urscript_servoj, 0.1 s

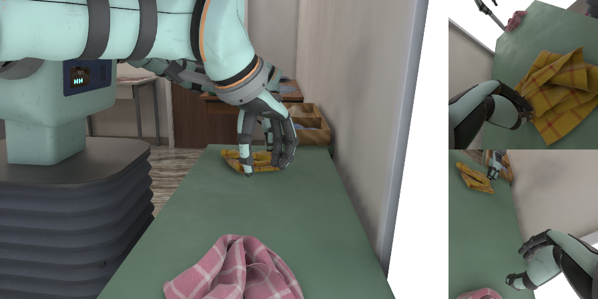R joints 60 82 -49 119 102 -61 23, 474 -226 142, -1 0 -100, 70 71 -1, 39, tips 13 14 105, 18 65 105, 4 65 105. L joints 40 58 -32 104 106 -82 -9, 473 223 27, -3 9 -100, -33 94 10, 0, tips 11 -38 102, 18 -47 105, 3 -45 104. Torso joints 224. Base. Camera 489 -668 297, -15 95 -29, 99 15 -1
servoj([1.0479, 1.4387, -0.8629, 2.0809, 1.7888, -1.0606, 0.4031]) # right
rq_move(133) # right
set_thumb([0.013, 0.014, 0.105]) # right
set_index([0.018, 0.065, 0.105]) # right
set_middle([0.004, 0.065, 0.105]) # right
servoj([0.6938, 1.0195, -0.5588, 1.8147, 1.8418, -1.4361, -0.1536]) # left
rq_move(255) # left
set_thumb([0.011, -0.038, 0.102]) # left
set_index([0.018, -0.047, 0.105]) # left
set_middle([0.003, -0.045, 0.104]) # left
set_torso([0.224])
set_base([0.000, 0.000, 0.0000])

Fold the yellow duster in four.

set_thumb([0.012, 0.013, 0.105]) # right
set_middle([0.004, 0.066, 0.105]) # right
servoj([0.6766, 1.0268, -0.5430, 1.8191, 1.8442, -1.4224, -0.1737]) # left
rq_move(230) # left
set_thumb([0.013, -0.029, 0.104]) # left
set_index([0.018, -0.050, 0.105]) # left
set_middle([0.003, -0.050, 0.105]) # left
